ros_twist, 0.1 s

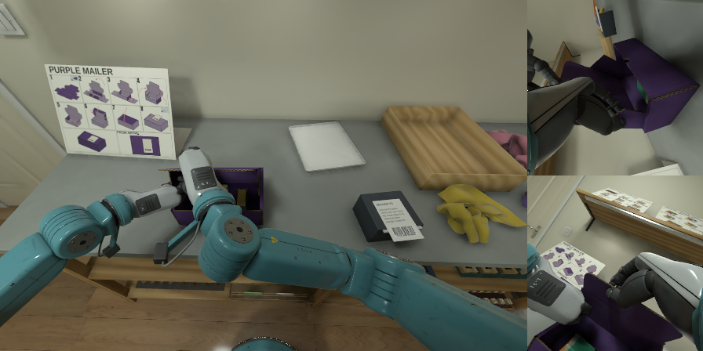R 452 155 1024, 62 42 -66, 68 14 72, 0, tips 16 43 121, 21 55 124, 4 53 123. L 492 222 929, 88 4 -47, -11 99 -11, 10, tips 15 -33 124, 21 -57 124, 4 -59 125. Base. Head 0 49. Camera 149 0 1352, 66 0 -75, 0 -100 0

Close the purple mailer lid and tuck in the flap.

right_twist: {linear: {x: 0.000, y: 0.000, z: 0.000}, angular: {x: 0.00, y: 0.00, z: 0.00}}
right_gripper: {position: 0.000}
right_thumb: {thumb_x: 0.000, thumb_y: 0.000, thumb_z: 0.000}
right_index: {index_x: 0.000, index_y: 0.000, index_z: 0.000}
right_middle: {middle_x: 0.000, middle_y: 0.000, middle_z: 0.000}
left_twist: {linear: {x: 0.000, y: 0.000, z: 0.000}, angular: {x: 0.00, y: 0.00, z: 0.00}}
left_gripper: {position: 0.009}
left_thumb: {thumb_x: 0.000, thumb_y: 0.000, thumb_z: 0.000}
left_index: {index_x: 0.000, index_y: 0.000, index_z: 0.000}
left_middle: {middle_x: 0.000, middle_y: 0.000, middle_z: 0.000}
cmd_vel: {linear: {x: 0.000, y: 0.000}, angular: {z: 0.00}}
head: {pan: 0.00, tilt: 0.00}
